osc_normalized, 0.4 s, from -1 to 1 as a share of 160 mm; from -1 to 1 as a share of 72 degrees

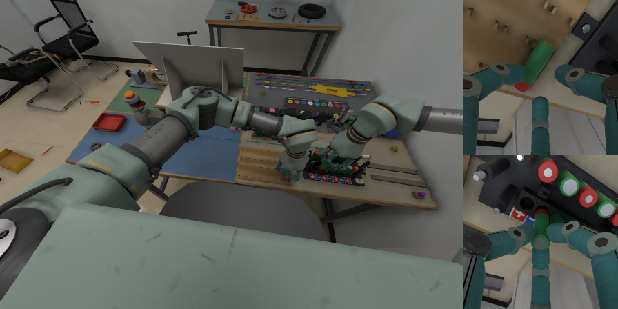R 421 -315 100, 0 0 -100, 1 -100 0, 12, tips 0 -14 146, 12 7 146, -12 7 146. L 384 -188 47, 0 -20 -98, 87 -48 10, 33, tips 0 24 147, 22 -12 146, -21 -13 147. Base. Camera 93 7 614, 51 8 -86, 14 -99 0

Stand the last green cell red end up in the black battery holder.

[0.007, 0.003, -0.076, 0.000, 0.000, 0.000, 0.99, 0.000, 0.000, 0.000, 0.000, 0.000, 0.000, 0.000, 0.000, 0.000, 0.011, -0.001, -0.111, 0.000, 0.000, 0.000, 0.64, 0.000, -0.025, 0.000, -0.019, 0.013, 0.000, 0.026, 0.018, 0.001, 0.000, 0.000, 0.000]
